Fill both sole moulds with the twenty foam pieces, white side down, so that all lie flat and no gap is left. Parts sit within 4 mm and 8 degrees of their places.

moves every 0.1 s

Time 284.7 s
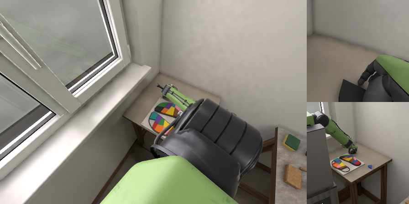C557 R524695398478596519567501574044t515506624i515587625m507543574r490540566e547619309 E451556

hold
Rt500505500i500494500
hold
R500500500500499500500t500505500i500494500
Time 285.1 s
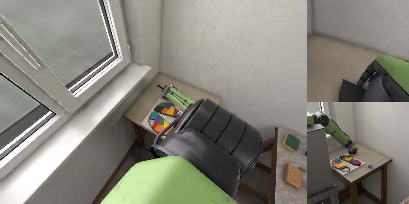C557 R524695398478596519567501574037t515510624i515582625m507543574r490540566e547619309 E451556

Rt500505500i500495500
R500500499500500500500i500495500
Rt500504500i500495500
Rt500503500i500497500
Ri500497500m500500497r500500498
Rt500505500i500496500r500500497
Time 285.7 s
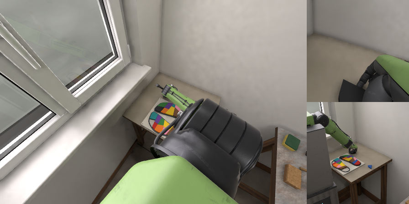C557 R524695398478596519567500575033t515513624i515578625m507543573r490540565e547619309 E451556

Rm500500497r500500497
Ri500495500m500500497r500500497
hold
hold
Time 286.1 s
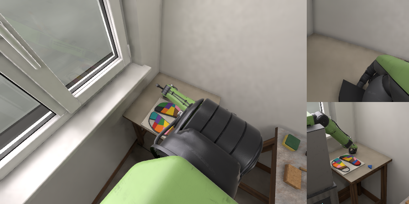C557 R524695398478596519567500575032t515514624i515578626m507543569r490540561e547619309 E451556

R500499500
R500494500e500495500
R500487500e499487500
R500480500e499481500
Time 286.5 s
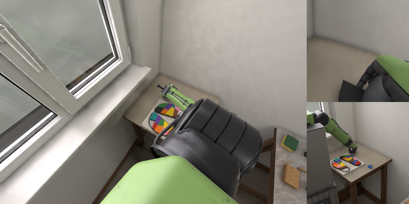C557 R524695398478596519567500575032t515514624i515577626m507543569r490540561e547620309 E451556

R500479500e499479500
R500482500e499482500
R500490500e499490500
hold
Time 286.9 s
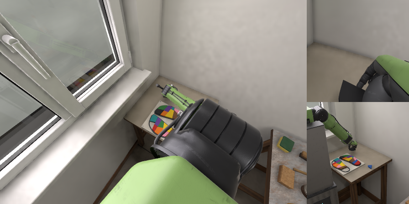C557 R525695398478596519567500575032t515514624i515577626m507543569r490540561e547619309 E451555

hold
hold
hold
R501494487502493499500
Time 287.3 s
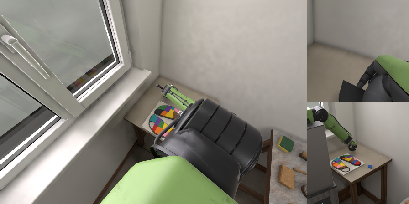C557 R524695398478596519566500575031t515514624i515577626m507543569r490540561e547619309 E451556

R503490473504484498500
R506493459504477499500
R507498451503472500500
R507501448501469500500
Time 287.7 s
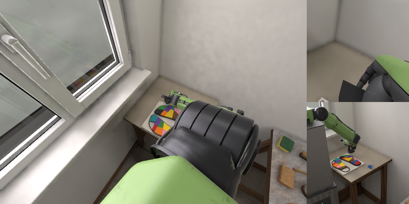C557 R527692380474595515534495594031t515514624i515577626m507543569r490540561e568613299 E451556

R506502449499469500500
R506501449498469500500
R507499449498469501500
R509498449497469501500
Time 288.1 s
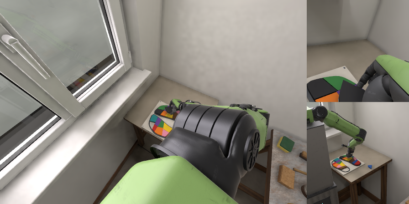C557 R529692357471596499488497599031t515514624i515577626m507543569r490540561e584601293 E451556

R510498448498469501500
R510497447498469501500
R510495446499469501500
R512494444501469502500
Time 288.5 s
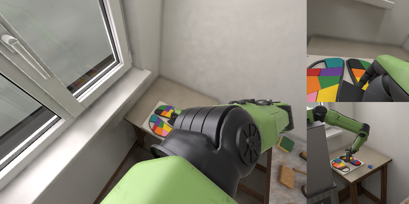C557 R533691334474595484445498583031t515514624i515577626m507543569r490540561e592590291 E451556

R514493444502469503500
R513491449502474502500
R510491459502480502500
R506494477501488501500
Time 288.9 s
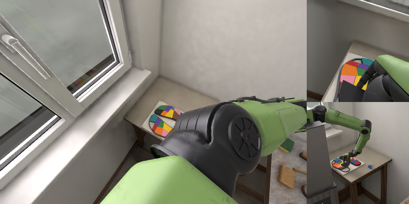C557 R538688314477595479420494559031t515514624i515577626m507543569r490540561e596582289 E451556

hold
R500499500500499500500
hold
hold
hold
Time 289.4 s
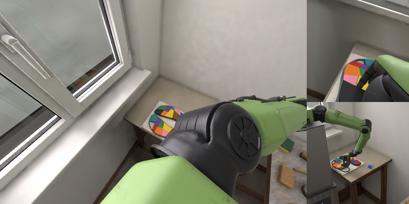C557 R538688313477595479419494558031t515514624i515577626m507543569r490540561e597581289 E451556

hold
hold
hold
R499499500
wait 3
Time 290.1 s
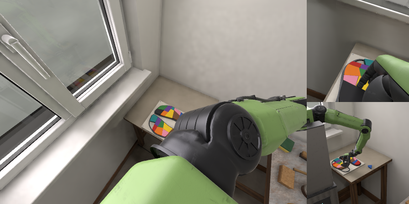C557 R538688313478595479419494558031t515514624i515577626m507543569r490540561e597581289 E451556

R500502500
R500509500e500509500
R500517500e500517500
R499522500e500522498
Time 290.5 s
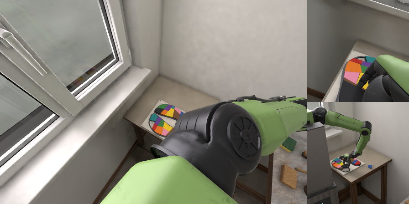C557 R539688313478595479419494558031t515514624i515577626m507543569r490540561e597580289 E451555

R499523500t499504500r500501500e500523499
R499519500e500519501
R500511500e500511502
hold
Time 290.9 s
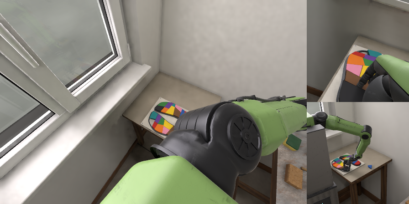C557 R538688313477595479419494558031t514514625i515577626m507543569r490541561e597581289 E451556

hold
hold
hold
R497500503500501500500
R495501505500502499500
